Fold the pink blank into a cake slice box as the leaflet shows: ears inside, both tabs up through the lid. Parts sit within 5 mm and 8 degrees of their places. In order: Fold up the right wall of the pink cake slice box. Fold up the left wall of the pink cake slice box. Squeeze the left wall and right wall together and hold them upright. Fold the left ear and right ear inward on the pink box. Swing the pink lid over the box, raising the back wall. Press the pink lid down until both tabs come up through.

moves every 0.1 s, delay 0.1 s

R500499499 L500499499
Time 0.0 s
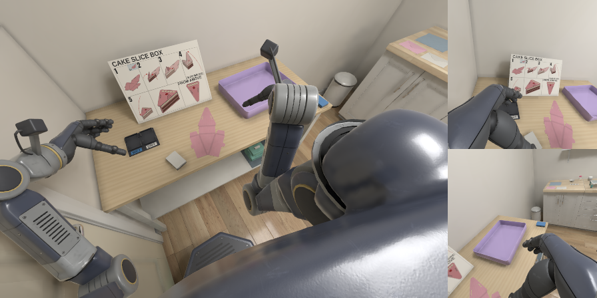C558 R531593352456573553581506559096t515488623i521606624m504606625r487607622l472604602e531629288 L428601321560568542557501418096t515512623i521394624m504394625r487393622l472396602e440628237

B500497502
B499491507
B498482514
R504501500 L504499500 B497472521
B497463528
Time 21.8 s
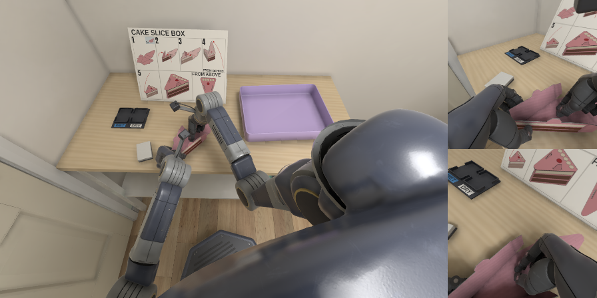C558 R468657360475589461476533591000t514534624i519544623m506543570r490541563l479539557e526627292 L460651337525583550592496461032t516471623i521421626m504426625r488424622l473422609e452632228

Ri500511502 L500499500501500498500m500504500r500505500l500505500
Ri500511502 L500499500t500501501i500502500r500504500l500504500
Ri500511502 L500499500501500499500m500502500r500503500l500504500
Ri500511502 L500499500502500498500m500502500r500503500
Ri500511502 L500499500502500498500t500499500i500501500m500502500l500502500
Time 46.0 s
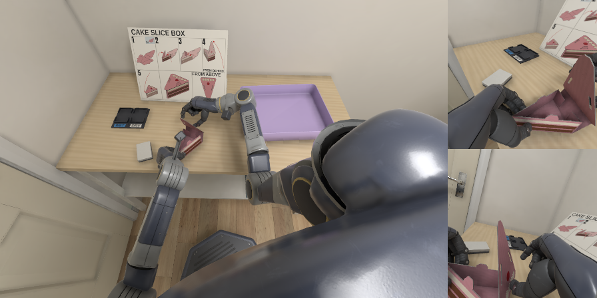C558 R469637367441579485423450540025t515519624i515575625m506543574r491541566l479539559e532628294 L461651337531579554592491461018t516467623i521433625m504434625r487437621l473435609e452632226

R496499491501498500500t500499500 Li500504500m500502500
R495499489502498499500 Lt500494498i500505499r500501500l500501500
R495499488501498499500 Lm500503499
R495498488500497500500 Lt501493498i500506499l500501500
R494498488501497500500 L500500499t501492498i500505499r500501500
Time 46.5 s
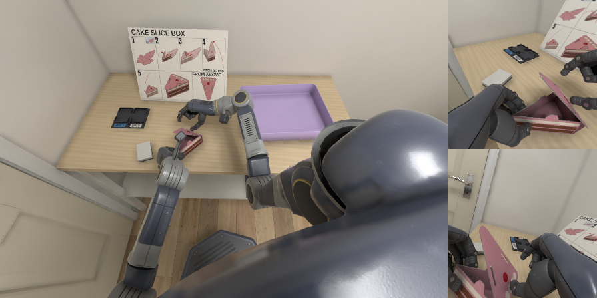C558 R467637362442580484421451536026t515518624i515575625m506543574r491541566l479539559e533629291 L461651337531579554592491461017t516466623i521433625m504435625r487438621l473436609e452632226

R494498488
R496499491501500500500
Lt501491498i500506499m500503500l500501500
Lr500501500
Lt501491497i500506498
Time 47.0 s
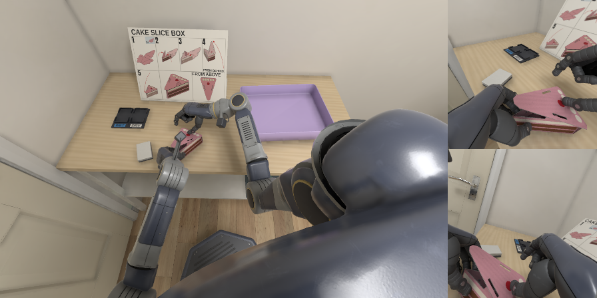C558 R465637358443580484420450534026t515518624i515575625m506543574r491541566l479539559e533630289 L461651337531579554592491461017t516466624i521433625m504435625r487438622l472437609e452632226

R500499499 Lt501490497i499507498m500504499r500502500l500501500
Lt501495498i500504499m500502499r500501500
Lt500500501i500500501m500499500r500499500l500499500
Rt501500501 Lt500501500i500498500m500498500r500498500l500498500
Lt500502500i500497500m500497500r500496500l500496500
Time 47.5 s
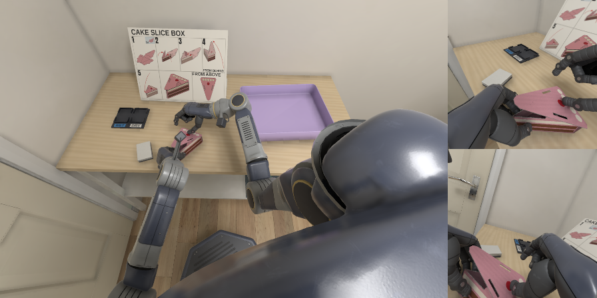C558 R465637358443580484420450534026t515518624i515575625m506543574r491541566l479539559e533630289 L461651337531579554592491461019t516467624i521433626m504435625r487438622l472437609e452632226

hold
hold
Lt500501500
hold
Rt500500499
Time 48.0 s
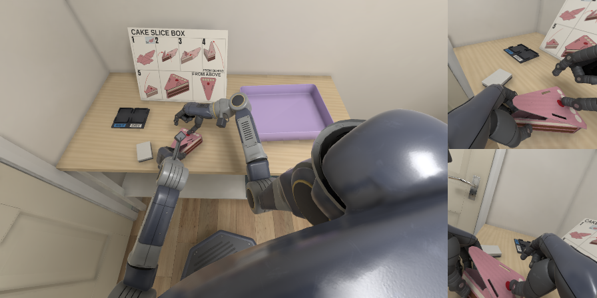C558 R465637358443580484420450534026t516519625i515575625m506543574r491541566l479539559e533630289 L461651337531579554592491461024t516470624i521430626m504432625r487435622l472434609e452632226

hold
hold
hold
Rt499499500
R501499501
